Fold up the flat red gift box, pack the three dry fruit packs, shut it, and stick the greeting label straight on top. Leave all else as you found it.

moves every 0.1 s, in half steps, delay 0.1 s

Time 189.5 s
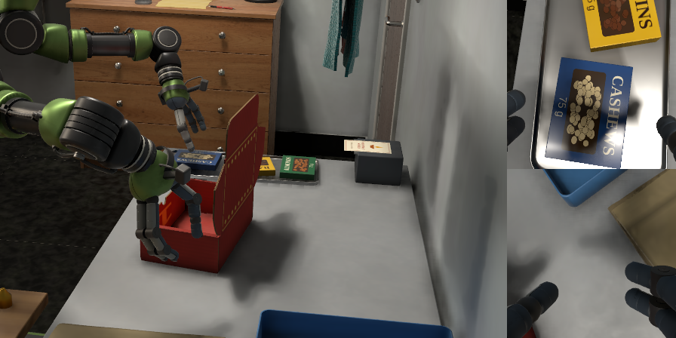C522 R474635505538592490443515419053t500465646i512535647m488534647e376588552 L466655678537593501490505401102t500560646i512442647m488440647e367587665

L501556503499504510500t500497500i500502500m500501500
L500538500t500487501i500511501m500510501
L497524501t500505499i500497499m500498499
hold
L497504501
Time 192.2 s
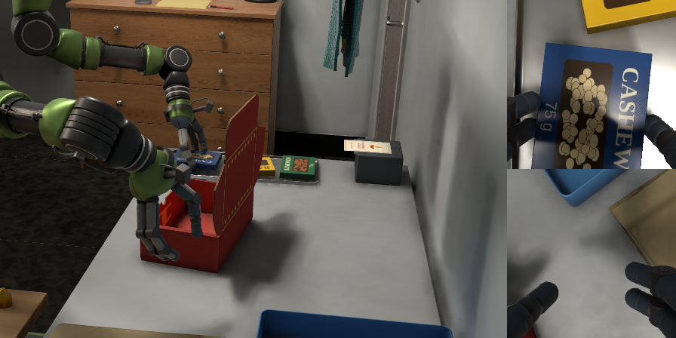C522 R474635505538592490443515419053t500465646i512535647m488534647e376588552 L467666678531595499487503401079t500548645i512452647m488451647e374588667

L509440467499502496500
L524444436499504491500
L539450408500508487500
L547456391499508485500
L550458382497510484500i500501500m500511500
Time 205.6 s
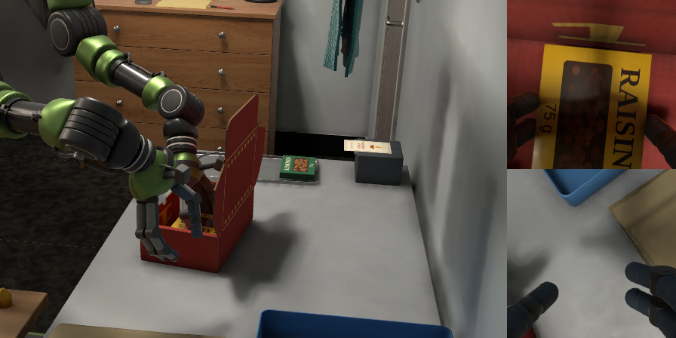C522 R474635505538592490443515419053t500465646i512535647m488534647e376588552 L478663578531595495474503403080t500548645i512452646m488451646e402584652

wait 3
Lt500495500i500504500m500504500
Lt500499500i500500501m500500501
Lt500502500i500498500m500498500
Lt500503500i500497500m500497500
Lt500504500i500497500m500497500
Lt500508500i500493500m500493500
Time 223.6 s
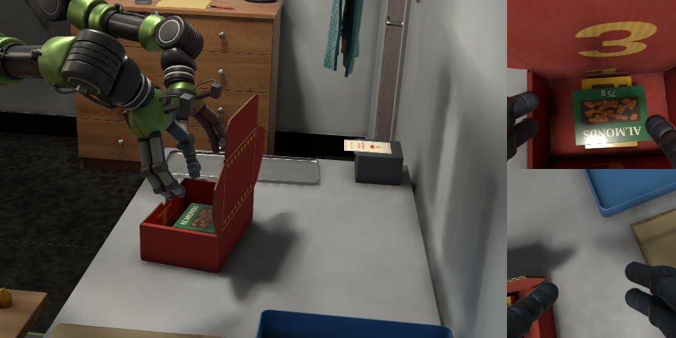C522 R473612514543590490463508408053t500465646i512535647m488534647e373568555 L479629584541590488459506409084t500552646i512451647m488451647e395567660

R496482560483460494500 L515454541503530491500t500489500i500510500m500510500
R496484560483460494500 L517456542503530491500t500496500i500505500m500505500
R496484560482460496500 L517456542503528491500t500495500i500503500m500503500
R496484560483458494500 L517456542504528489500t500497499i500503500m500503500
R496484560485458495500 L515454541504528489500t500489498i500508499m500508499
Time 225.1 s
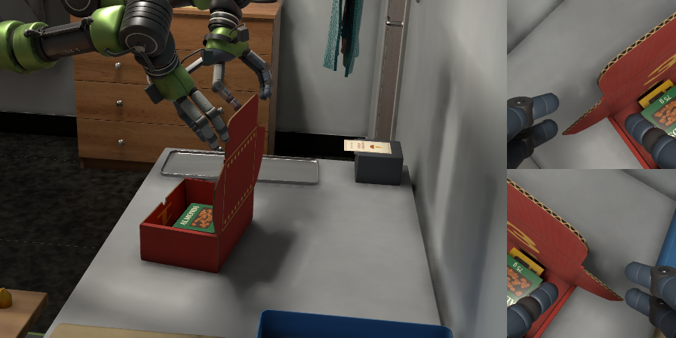C522 R484606544555584503540477411053t500465646i512535647m488534647e380567556 L501606604545584468419522445052t500535645i512466647m488466646e410564660

R515574495504502508500 L516574497501498509500
R505558498502502505500 L506556500
R503540499502502505500 L504540501501498504500
R502524501 L502522501
hold
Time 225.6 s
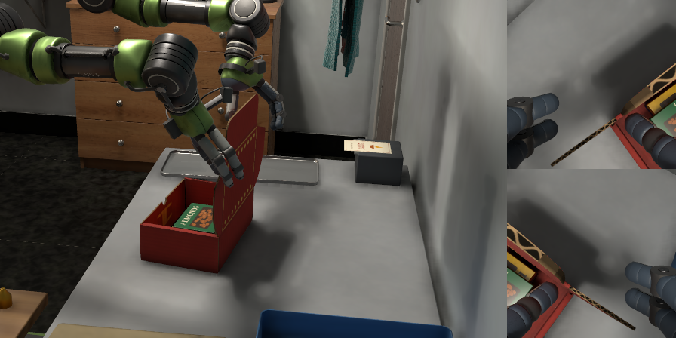C522 R489621543550586505541482410053t500465646i512535647m488534647e387566553 L506621602540586469419518445052t500535645i512466647m488466646e417561658

hold
hold
L497498501
hold
hold
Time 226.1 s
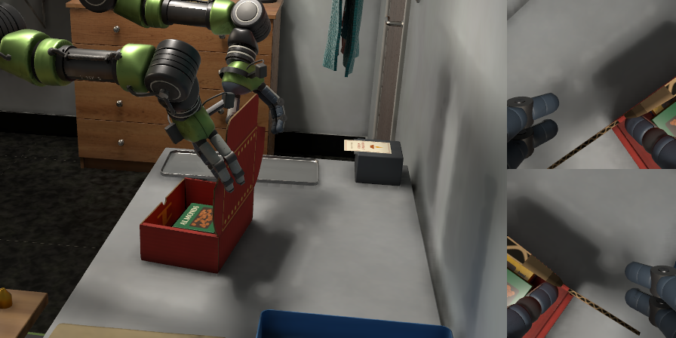C522 R489622543549587505540483410053t500465646i512535647m488534647e387566553 L507622602540587470419517444052t500535645i512466647m488466646e417560657

R498498499
hold
R498496499
hold
hold
hold
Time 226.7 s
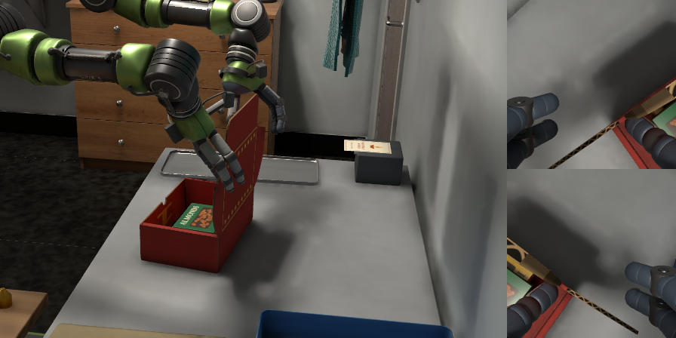C522 R489622542549587505540482410053t500465646i512535647m488534647e387566553 L507622602540587470419517444052t500535645i512466647m488466646e418560657

R495500502504506501500t500504500i500496500m500496500 L497500501497494503500t500496500i500504500m500504500
R493502502508514501500t500505500i500495500m500495500 L495502502494486506500t500495500i500505500m500505500
R490504503515526501500t500505500i500495500m500495500 L490504503488474509500
R488504504519534500500t500505500i500494500m500495500 L488504504485466512500t500501500i500505500m500505500
R485504505523538502500t500505500i500494500m500495500 L485504505483462513500i500505500m500505500
R486504504523540502500t500501500i500499500m500499500 L487504506481460512500i500505500m500505500
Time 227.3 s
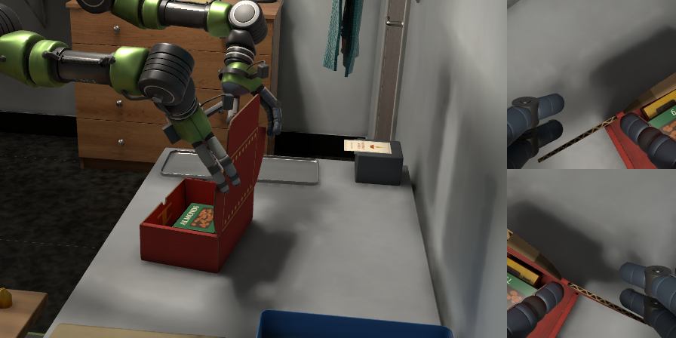C522 R488623543549587505529490405042t500470646i512530647m488529647e385566554 L506623602539587470426510434044t500532645i512471647m488471646e415561659

R486504504523540502500t500509498i500494499m500493499 L485504505481460512500t500492499i500504499m500504499
R486506504523542502500t500516495i500488497m500487497 L486504504480458514500t500479495i500511497m500511497
R488506504523542502500t500520493i500484495m500484495 L486504504480458514500t500470489i500518493m500519493
R487504506523542502500t500512496i500491497m500489497 L489506502480458514500t500473489i500518493m500520493
R489504507523540502500t500489504i500507502m500505502 L489504500480458514500t500482494i500513496m500518495
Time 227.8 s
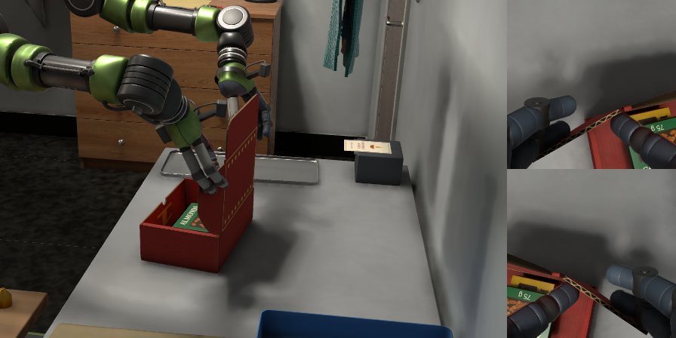C522 R486624543549587505498507400017t500485642i512517644m488520645e378568556 L503624603539587470449493414021t500518642i512483644m488478645e408564661

R489504507523540502500t500484506m500508503 L489504500483460513500t500495500i500503501m500511498
R492504506516528502500t500483505m500509502 L492504504488472509500t500501503i500495504m500505500
Rt500488502m500505501 Lt500505503i500491504m500503500
L497506501497494501500t500505503i500491504m500501501
Lt500505502i500493502m500499501
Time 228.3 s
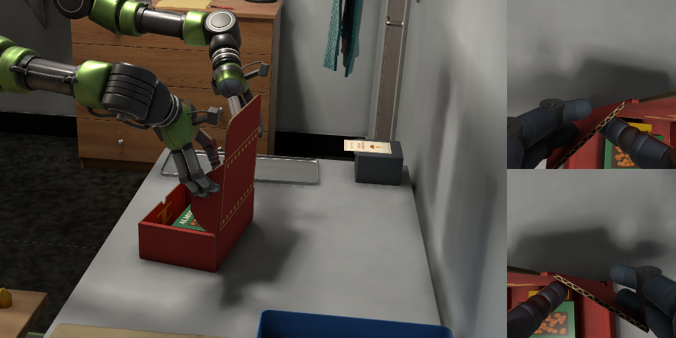C522 R484625544549587505474520406037t500471647i512524646m488527647e373568558 L501624603540587470472480406010t500514642i512490643m488483645e403566663

Rt500499500m500499499 L498502499t500505502i500495502m500498501
Rm500498499 Li500496501m500498501
Rt500502500m500497499 Lt500503501
Lt500507501i500493501m500495501
Rt500504499m500496499 Lt500507501m500495500
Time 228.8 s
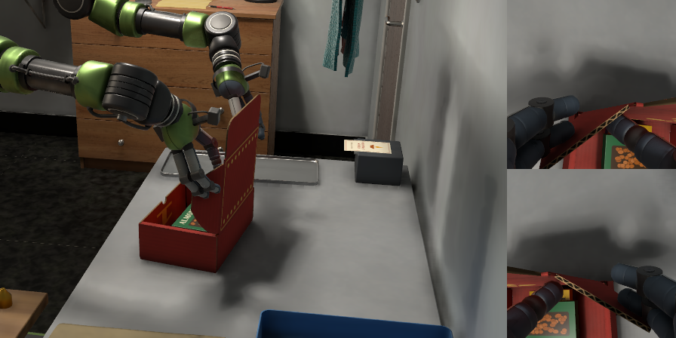C522 R484625544549587505474520405040t500468646i512524646m488528647e373568558 L502625603540587470473479406022t500520645i512482646m488479647e403566663

Rt500505499 Lt500507501m500495500
Rt500506499m500495499
R497500501506512500500t500505499m500494499 L496500501494490504500
R497502503515526501500t500505499 L490500499488476509500
R495504507520536503500m500494499 L486502497485466514500m500501499
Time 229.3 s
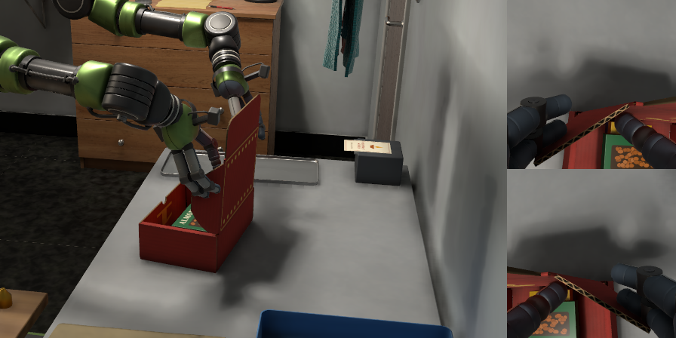C522 R484625544550587505473521406036t500473646i512524646m488527647e373568558 L501625603540587470475479406036t500527646i512476647m488473647e402566663

R495504509522540503500m500494499 L486502497484460516500m500502499
R495504509524542504500 L489502496484460516500m500503499
R495504509524542504500t500502500 L489502496483458517500t500499500
R495504509523542506500 L491502495481458517500m500503500
R494502511523542506500t500500501 L491502495481458517500m500503500
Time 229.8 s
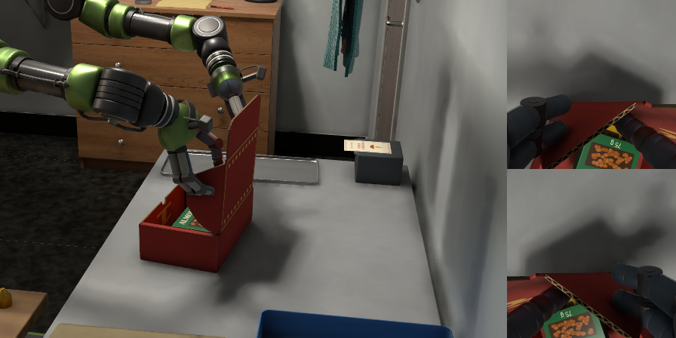C522 R483626546548587506448534422030t500476645i512524646m488523646e368568560 L499626603538588470504466406035t500527646i512476647m488474646e397567664

R495502513523542506500 L490502492483458517500m500503500
R498502518523540506500m500499500 L489502488483458517500
R500502525523540506500t500498500m500501500 L490502481485460518500m500502500
R502500530523540506500t500497500 L488500475485460518500
R503500529519536507500t500496500m500501500 L488500475487464514500t500501500
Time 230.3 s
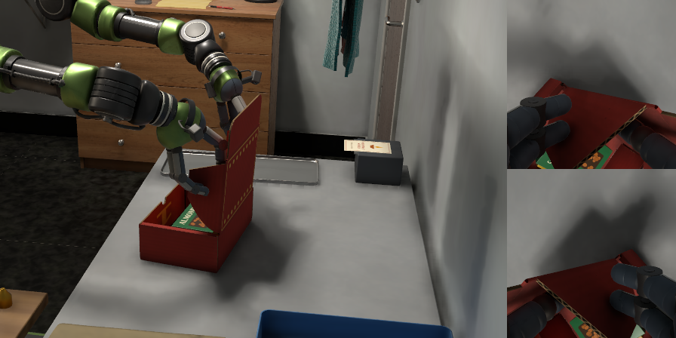C522 R483626548546589507425542449028t500478645i512524646m488522646e363568562 L497626601535589471537458417032t500525645i512476647m488476646e393568665

R502498524515528505500m500501500 L489498477490472511500
R501498515509518503500t500497500 L492498487493482508500
Rt500497501
L499498497
hold
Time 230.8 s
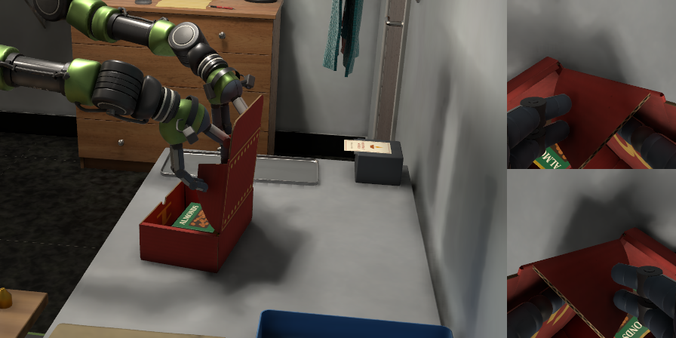C522 R483626553544590507416544469033t500475645i512524646m488525646e361568562 L495626597533590471556456429033t500526645i512476647m488475647e392568665

hold
R497500497497494497500t500496500i500503500m500502500 L498500506502506494500t500503500i500497500m500499500
R493500491491486495500t500486499i500512500m500512500 L499500515505514491500t500511500i500489500m500489500
R488502481484476492500t500484499i500512500m500515500 L500500525510524484500t500516500i500484500m500481500
R483500475481468489500t500485499m500514500 L501500532511532481500i500486500m500480499
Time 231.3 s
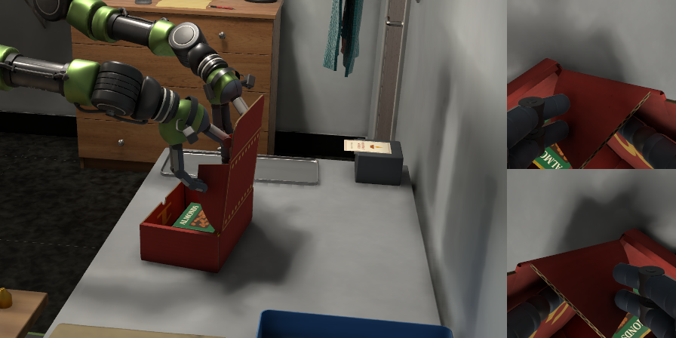C522 R483626552545589507417544465040t500470646i512527647m488527646e361568562 L496626597534589471553456427039t500529645i512473647m488473647e391568665

R485494471480466491500t500490500m500510500 L501492532512536477500t500510500m500484499
R486486474484466492500t500497500 L500480530513536475500t500507500m500490499
R489474477488468498500t500507500i500495500m500495500 L497464527515536476500m500498500
R488468481490470503500t500521497i500488498m500483498 L494452523517536476500t500501500i500501500
R489464483494474506500t500530493i500480495m500475495 L492448518517536476500t500491499i500505499m500507500
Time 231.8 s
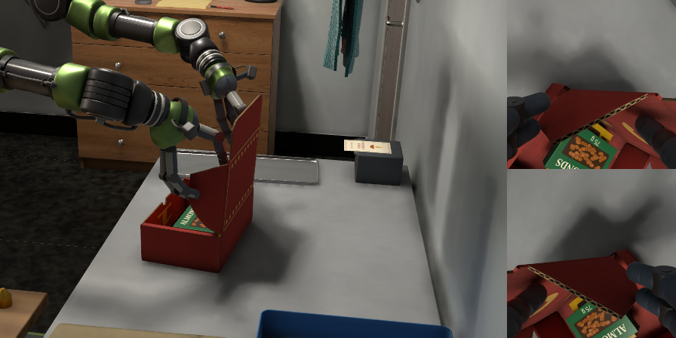C522 R480625546548587507431543441065t500457645i512535646m488542647e362568562 L496624604541586470525458413072t500544645i512459647m488452646e389568667

R491466484496478505500t500499500i500505500m500499500 L492452512519536477500t500498500i500499500m500504501
R494474487499484504500t500489503i500511502m500508502 L491462501521534476500t500497500i500501500
R496480488501492504500 L492472493523534476500t500502500i500497500m500503500
R495484490502496505500 L490478486523532476500
R497484490t500498500m500501500 L491480484523532476500
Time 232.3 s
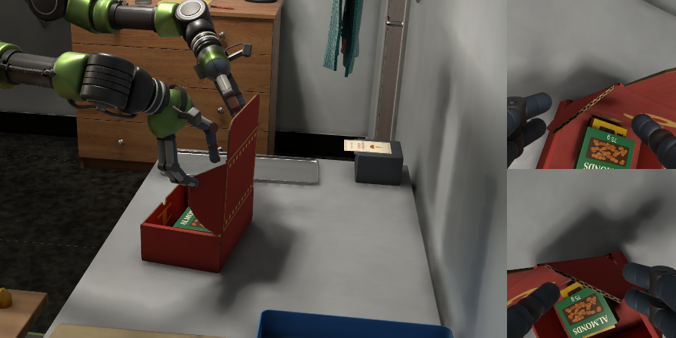C522 R479619543544589511440539430053t500464645i512534646m488535647e365568561 L495614605548582471494470405065t500541645i512461646m488457647e388568668

R497486490503498503500 L491480482523532476500m500501500
R497486490 L491480484523532476500
R495486490503498503500 L491480484523532476500
R495486490 L491482484523532476500
R495486490503498503500 L491480484524530474500
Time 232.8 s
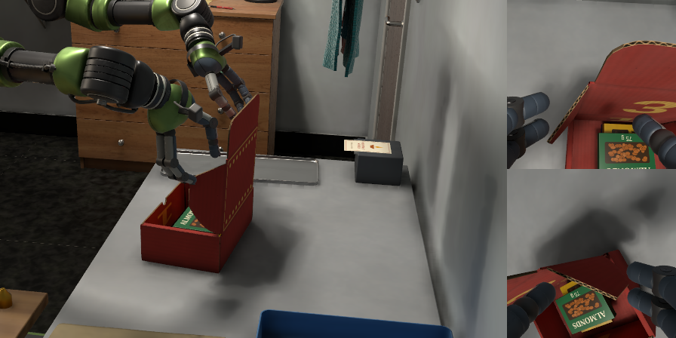C522 R478616541542590514440539430057t500463645i512536647m488536647e367568560 L493610602556578472467491406066t500542645i512459646m488459646e388568667

R497486490 L491482484524532474500
R496484492504498501500 L491482484524532474500
R496484492504498501500 L493480485523532476500
R496486492503498503500 L491480484523530476500
R497486490503498503500 L490480486525530477500
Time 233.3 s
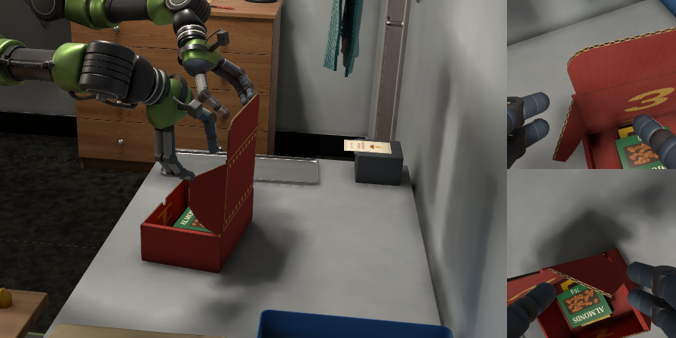C522 R478613539540590517440539430057t500462645i512536647m488536647e369568559 L492606598564572472446515417066t500542645i512459646m488459646e388568666

R497486490 L491482484526532475500
R497486490503498503500 L493480485524532474500
R496486492 L493482485523532476500
R496486492503500503500 L491482484523532476500
R498488493502502507500 L494486481525530477500
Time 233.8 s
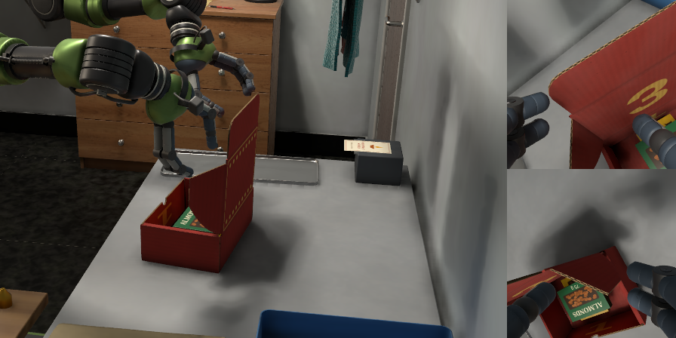C522 R477610537537591519440539430057t500462645i512536647m488536647e371568558 L491602594569565468433540437066t500542645i512459646m488459646e389568666

R502488494502502511500 L493490476528528476500
R505492498500504517500 L495494473529528476500
R506492500502504520500 L496498469531526477500
R508494501501506522500 L499498468531526479500
R508494501500506523500 L499498466531526479500
